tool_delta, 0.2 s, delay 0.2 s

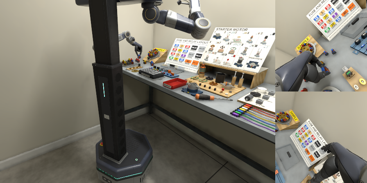R 415 31 1289, 0 100 0, 50 0 87, 96, tips 15 -12 123, 21 106 124, 4 106 125, -13 107 122, -28 104 102. L 11 289 1597, 6 100 4, -90 7 -44, 2, tips 15 -33 124, 16 -58 126, 6 -44 67, -9 -40 59, -21 -40 54. Base. Camera 1267, 0 40 91, 100 1 0

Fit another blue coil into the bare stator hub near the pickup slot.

R501499499500500500500 L448590494500502522498t501490497i501509497m500500497r500499498l500499498 B500500500
